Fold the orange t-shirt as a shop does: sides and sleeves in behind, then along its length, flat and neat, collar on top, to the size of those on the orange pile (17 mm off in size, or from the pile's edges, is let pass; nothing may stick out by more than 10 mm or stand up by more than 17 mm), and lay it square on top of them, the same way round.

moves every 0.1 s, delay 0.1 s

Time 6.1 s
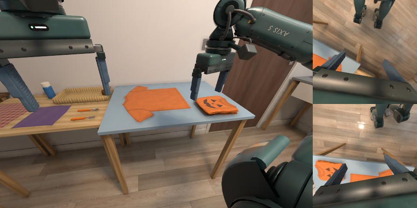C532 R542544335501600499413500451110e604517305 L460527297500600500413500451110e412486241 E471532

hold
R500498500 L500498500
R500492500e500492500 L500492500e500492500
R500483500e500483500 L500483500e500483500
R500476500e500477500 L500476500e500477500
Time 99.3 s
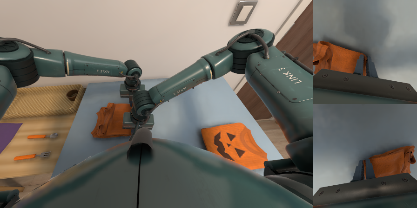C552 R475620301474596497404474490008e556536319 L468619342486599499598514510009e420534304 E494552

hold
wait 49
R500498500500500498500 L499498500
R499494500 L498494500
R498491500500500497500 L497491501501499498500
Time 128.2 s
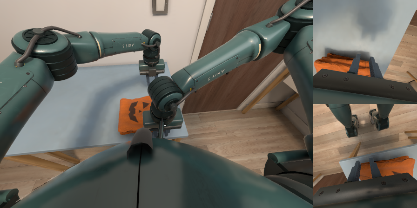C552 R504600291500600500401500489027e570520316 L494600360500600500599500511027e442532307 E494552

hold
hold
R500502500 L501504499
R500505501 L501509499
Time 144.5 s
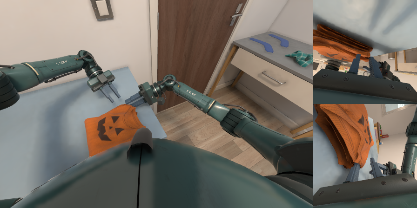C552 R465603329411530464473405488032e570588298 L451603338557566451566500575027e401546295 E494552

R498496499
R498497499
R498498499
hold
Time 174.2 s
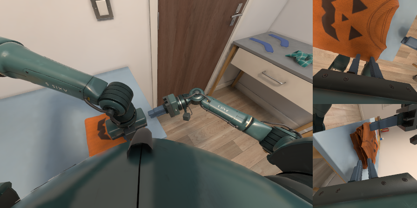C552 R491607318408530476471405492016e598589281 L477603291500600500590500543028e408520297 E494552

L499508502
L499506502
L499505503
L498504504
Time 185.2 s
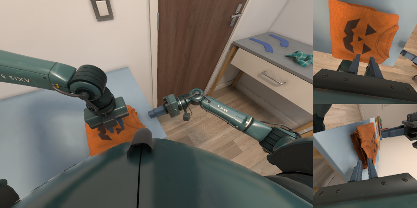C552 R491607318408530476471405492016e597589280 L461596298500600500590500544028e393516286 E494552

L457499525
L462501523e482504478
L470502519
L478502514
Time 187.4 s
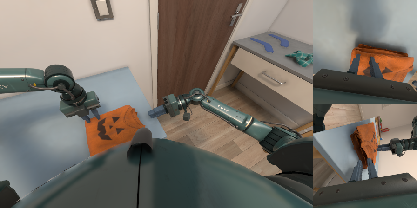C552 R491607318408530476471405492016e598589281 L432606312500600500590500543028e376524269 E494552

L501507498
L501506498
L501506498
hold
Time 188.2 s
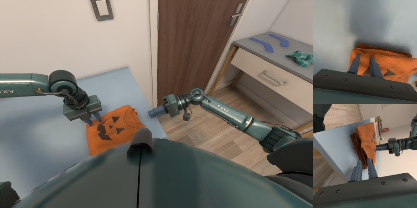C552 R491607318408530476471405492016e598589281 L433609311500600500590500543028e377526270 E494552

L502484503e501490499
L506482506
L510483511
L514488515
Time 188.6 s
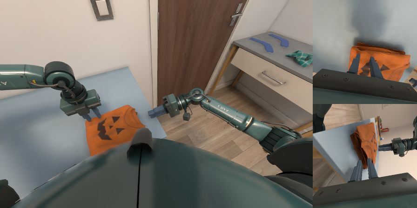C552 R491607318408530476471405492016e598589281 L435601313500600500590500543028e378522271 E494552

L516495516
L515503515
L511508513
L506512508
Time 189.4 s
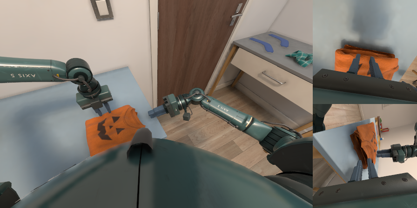C552 R491607318408530476471405492016e598589281 L442607320500600500590500543028e385524281 E494552

L502507497
L502505496
L502504495
L502503494
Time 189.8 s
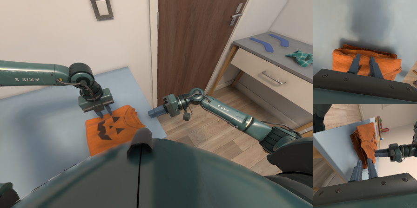C552 R491607318408530476471405492016e598589281 L443609319500600500590500543028e385525281 E494552

L502503494
L502502495
L502502496
L501502498
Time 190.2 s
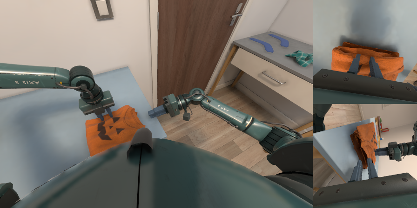C552 R491607318408530476471405492016e598589281 L443610317500600500590500543028e385525281 E494552

L501502499
L500499500
L500496500
L500490500e500491498
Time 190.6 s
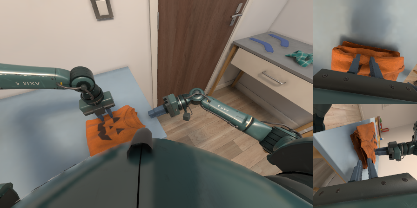C552 R491607318408530476471405492016e598589281 L444609317500600500590500543028e385525281 E494552

L501486500e499490497
L502481499e498491496
L503478497e499491496
L507478495e500489497
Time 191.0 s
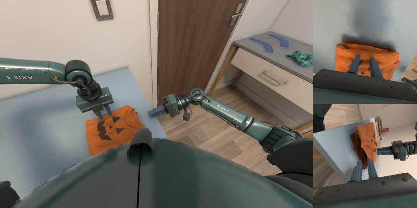C552 R491607318408530476471405492016e598589281 L444603316500600500590500543028e384522280 E494552

L510480493e502490499
L512485492e503491501
L512490491
L509494493
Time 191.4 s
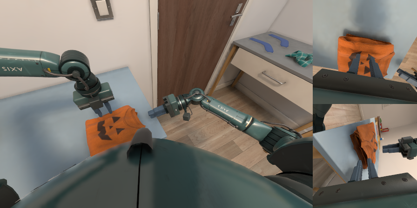C552 R491607318408530476471405492016e598589281 L449595313500600500590500543028e386517280 E494552

L506497496
hold
hold
hold
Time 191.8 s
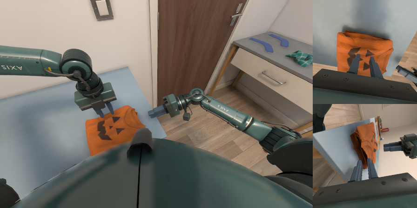C552 R491607318408530476471405492016e598589281 L450595312500600500590500543028e386517280 E494552

L497503500
L493507501500499499500
L489511503
L487514504
L488517504
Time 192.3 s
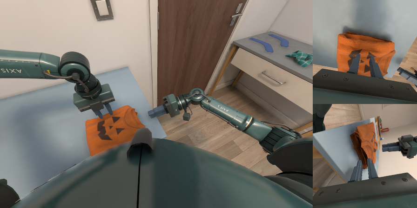C552 R491607318408530476471405492016e598589281 L447598313501600500590499544028e384520278 E494552

L490518504
L493516504
L495514504
L497512504
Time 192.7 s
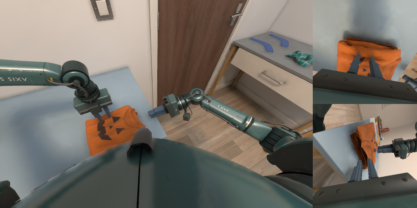C552 R491607318408530476471405492016e598589281 L443605314501600500590499544028e383523278 E494552

L498511504
L499508504
L498505504
L498503504
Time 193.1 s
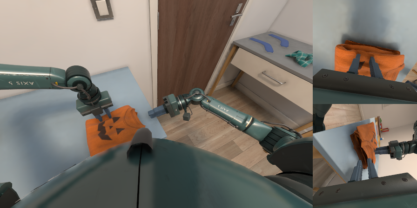C552 R491607318408530476471405492016e598589281 L443609316501600500590500544028e383525279 E494552

L498502505
L498501506
L497500506
L497500505
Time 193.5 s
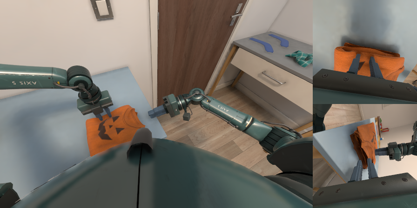C552 R491607318408530476471405492016e598589281 L442610318501600500590500544028e384525280 E494552

L498500504
L498500503
L499500503
L499498502
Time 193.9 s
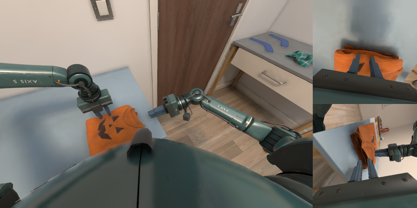C552 R491607318408530476471405492016e598589281 L441610319501600500590500544028e384525280 E494552

L500495501
L500489500
L500485499e500489497
L503481497e499488496
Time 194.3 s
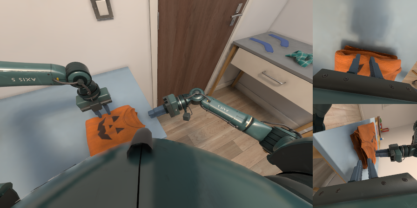C552 R491607318408530476471405492016e598589281 L441607320501600500590500544028e383525279 E494552

L506478495e499489496
L511479491e502490499
L516482488
L518487487
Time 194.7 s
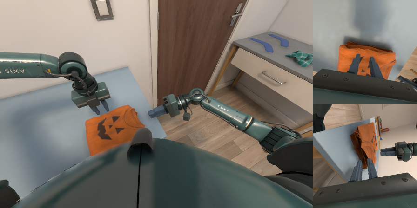C552 R491607318408530476471405492016e598589281 L444598317501600500590499544028e384519278 E494552

L516492487
L512496489
L508498493
L504500497
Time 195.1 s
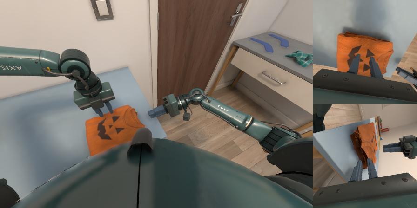C552 R491607318408530476471405492016e598589281 L450595312500600500590500544028e386517280 E494552

hold
hold
L500500500
L501500499
L504500497
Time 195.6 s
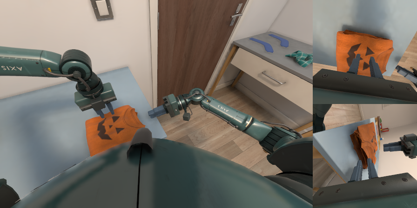C552 R491607318408530476471405492016e598589281 L451595312501600500590499544028e386517280 E494552

L508499493500500501500
L516500488
L524502483
L531505477
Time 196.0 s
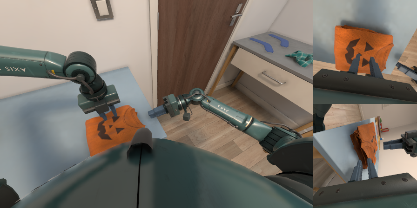C552 R491607318408530476471405492016e598589281 L455595308500600500590500544028e388516282 E494552

L533507474
L533509474e527497521
L531512475
L525514479
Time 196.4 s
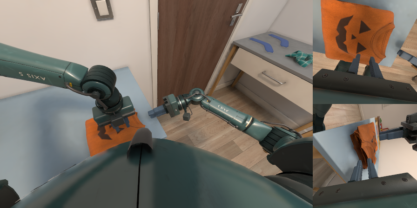C552 R491607318408530476471405492016e598589281 L469598298500600500590500544028e398516290 E494552

L518516484
L511517490
L506516494
L503515497
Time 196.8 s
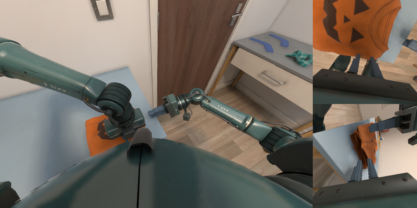C552 R491607318408530476471405492016e598589281 L476606291500600500590500544028e408520298 E494552

L501512499
L499509501
L499507503
L498505504
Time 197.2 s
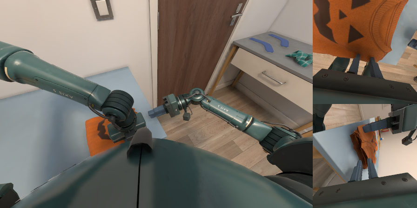C552 R491607318408530476471405492016e598589281 L476609291500600500590500544028e409522298 E494552

L497502505
L497500506
L497500506
L498500506
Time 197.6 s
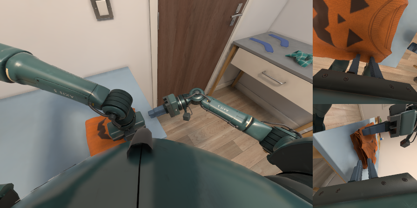C552 R491607318408530476471405492016e598589281 L475610294500600500590500544028e408523298 E494552

L498499505
L498499505
L497500504
L498501503
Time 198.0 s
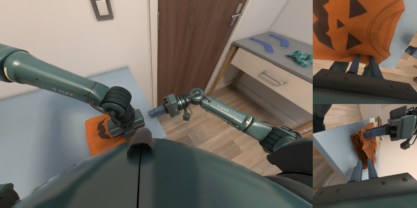C552 R491607318408530476471405492016e598589281 L474610296500600500590500544028e407523298 E494552

L499501503
hold
hold
L500498500
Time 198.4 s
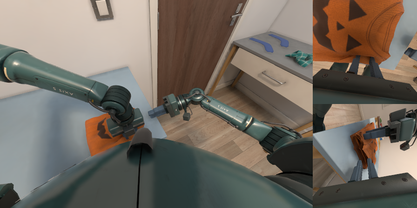C552 R491607318408530476471405492016e598589281 L474610297500600500590500544028e406523297 E494552

L500495500
L500490500e500491498
L499486500e498488496
L498482501
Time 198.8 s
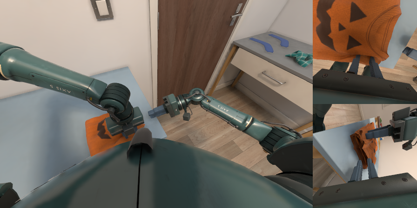C552 R491607318408530476471405492016e598589281 L474607297500600500590500544028e406521297 E494552

L496479503
L491478508
L486481512
L481485516
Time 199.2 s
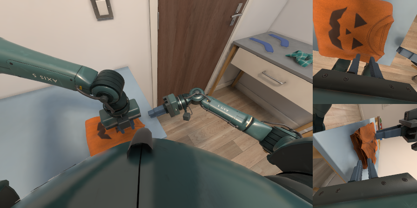C552 R491607318408530476471405492016e598589281 L470598299500600500590500544028e401515292 E494552

L478489518
L478493518
L481496517
L486499512
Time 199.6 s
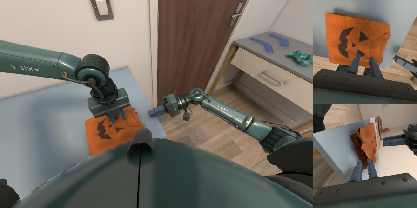C552 R491607318408530476471405492016e598589281 L463594306500600500590500544028e395515287 E494552

L491500508
L495500504
hold
hold
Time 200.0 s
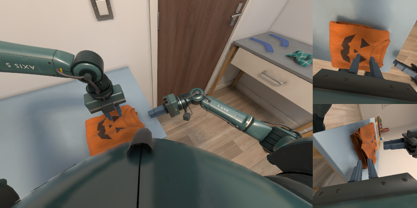C552 R491607318408530476471405492016e598589281 L459594309500600500590500544028e392516285 E494552

hold
L505501497
L509502494501501500500
L516503489e512496509
L522505485e518496513
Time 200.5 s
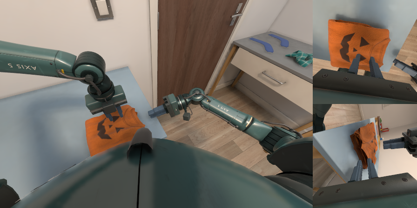C552 R491607318408530476471405492016e598589281 L461594308500600500590500543028e393515286 E494552

L527507481e524498517
L528509479
L526511478
L522513481
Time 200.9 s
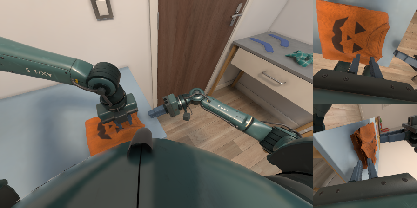C552 R491607318408530476471405492016e597589281 L471598300500600501590500543028e402515293 E494552

L517515485
L511516491
L506516495
L503515497
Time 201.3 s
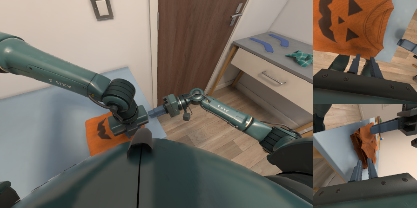C552 R491607318408530476471405492016e597589281 L479604294500600501590500543028e410518298 E494552

L501513499
L500511500
L500508501
L500505502
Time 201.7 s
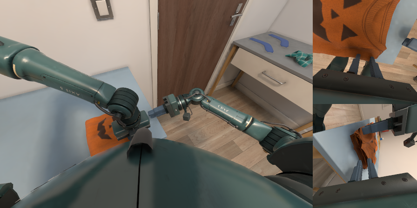C552 R491607318408530476471405492016e598589281 L479610293500600501590500543028e412522300 E494552

L498503503
L497502505
L497501506
L498500506
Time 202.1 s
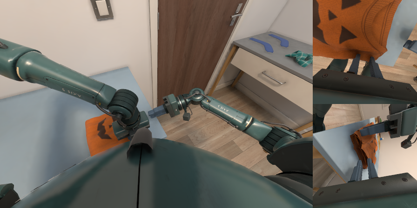C552 R491607318408530476471405492016e598589281 L479611295500600501590500543028e412523300 E494552

L498499506e499496499
L497499505
L497500505
L497501505
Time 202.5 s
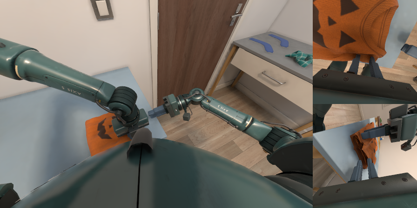C552 R491607318408530476471405492016e597589281 L478611297500600501590500543028e411522299 E494552

L498500504
L499500502
L500501501
L500501501
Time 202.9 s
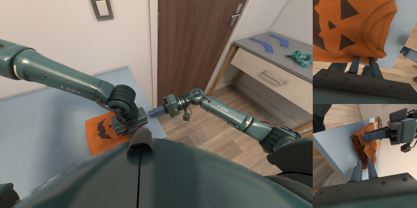C552 R491607318408530476471405492016e597589281 L477611298500600501590500543028e410522299 E494552

L500498500
L500495500
L500490500
L500486500
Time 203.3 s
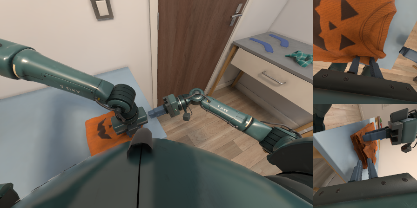C552 R491607318408530476471405492016e597589281 L477610299500600501590500543028e410521299 E494552

L498481501
L495478503
L488478507
L481479512
